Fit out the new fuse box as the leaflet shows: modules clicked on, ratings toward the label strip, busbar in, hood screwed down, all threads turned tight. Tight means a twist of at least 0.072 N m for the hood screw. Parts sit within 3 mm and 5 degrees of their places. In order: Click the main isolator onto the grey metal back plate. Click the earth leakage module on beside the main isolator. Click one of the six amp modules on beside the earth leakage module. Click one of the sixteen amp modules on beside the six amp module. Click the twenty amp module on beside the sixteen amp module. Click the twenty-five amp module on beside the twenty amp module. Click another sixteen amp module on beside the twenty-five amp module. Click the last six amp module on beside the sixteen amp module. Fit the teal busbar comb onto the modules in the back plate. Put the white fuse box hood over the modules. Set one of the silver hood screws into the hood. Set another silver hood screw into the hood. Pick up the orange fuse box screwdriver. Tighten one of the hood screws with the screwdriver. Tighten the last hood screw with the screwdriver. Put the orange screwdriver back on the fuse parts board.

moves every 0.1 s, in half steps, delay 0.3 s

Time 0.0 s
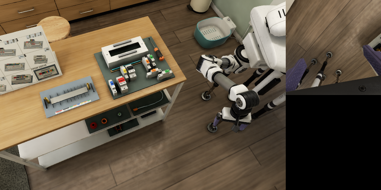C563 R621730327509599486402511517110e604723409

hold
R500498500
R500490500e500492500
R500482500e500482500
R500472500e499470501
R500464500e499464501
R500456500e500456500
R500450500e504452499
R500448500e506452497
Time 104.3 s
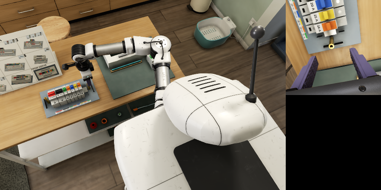C563 R448750399499600501459499591062e539684402

R608498557
R608498557
R608498554499498499500
R608498554
R606498556
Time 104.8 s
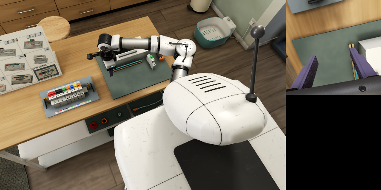C563 R476748413499600501459499591062e566684398

R608498557
R608498557
R608500557
R606502556
R599504551
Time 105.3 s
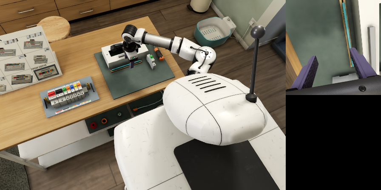C563 R504748427499600500458500591062e586684388

R588508546
R564514535
R541518522
R518512510
hold
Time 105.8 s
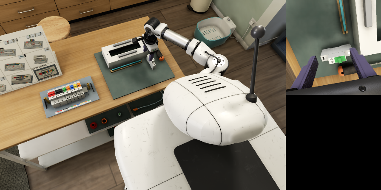C563 R530748441500600500458500591062e597685380

hold
R500500500
R500502500
R500516500500498500500
R500532500
R499546501
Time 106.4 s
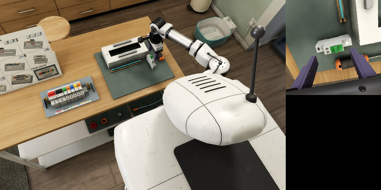C563 R536751444500600500458500591062e599686379

R499548501e501532501
R500542500
R500532500
R500516500
hold
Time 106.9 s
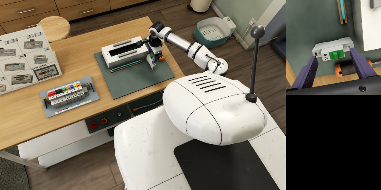C563 R536759444500600500457500590062e599691379

R500500500
hold
R500500500500500500460
R500500500500500500460
R500500500500500500460
hold
R500500500500500500460
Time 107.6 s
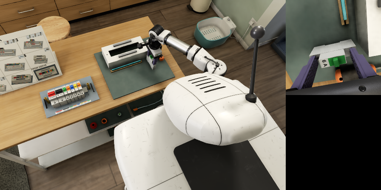C563 R536763444500600500457500590062e599694380

R500500500500500500490
R500496500500500500490
R499474499500500500490
R496446499
R485414493
R473398484
